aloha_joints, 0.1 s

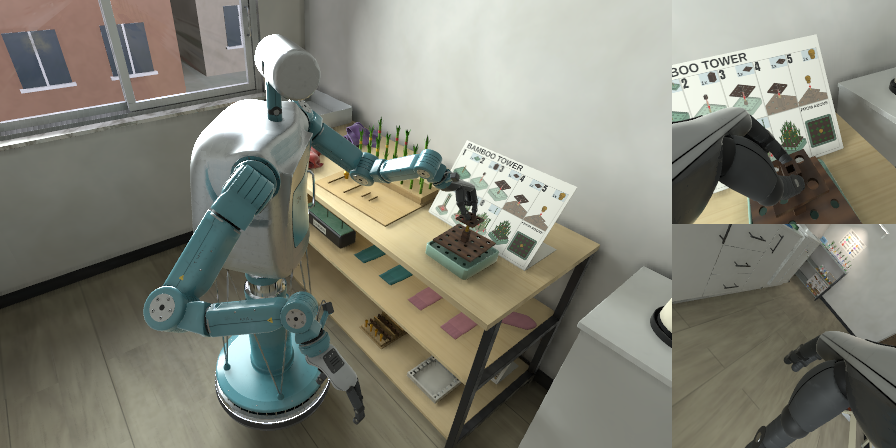R joints -30 41 35 129 29 -74 41, 324 -502 58, -1 -1 -100, 82 -58 0, 96, tips 15 -12 123, 21 106 124, 4 106 125. L joints 56 10 -39 90 1 -91 93, 650 107 173, 39 -35 -85, -67 -74 0, 7, tips 16 -31 124, 16 -61 125, 7 -45 64. Torso joints 296. Base. Camera 372 -1024 879, -10 81 -57, 99 14 2
[0.974, 0.169, -0.682, 1.565, 0.019, -1.590, 1.631, 0.07, 0.016, -0.031, 0.124, 0.016, -0.061, 0.125, 0.007, -0.045, 0.064, -0.528, 0.724, 0.614, 2.251, 0.507, -1.295, 0.710, 1.00, 0.015, -0.012, 0.123, 0.021, 0.106, 0.124, 0.004, 0.106, 0.125, 0.296, 0.000, 0.000, 0.000]

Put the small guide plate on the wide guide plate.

[0.962, 0.175, -0.682, 1.567, 0.022, -1.571, 1.625, 0.00, 0.017, -0.038, 0.122, 0.017, -0.055, 0.123, 0.007, -0.045, 0.063, -0.528, 0.724, 0.615, 2.250, 0.507, -1.294, 0.709, 1.00, 0.015, -0.012, 0.123, 0.021, 0.106, 0.124, 0.004, 0.106, 0.125, 0.296, 0.000, 0.000, 0.000]
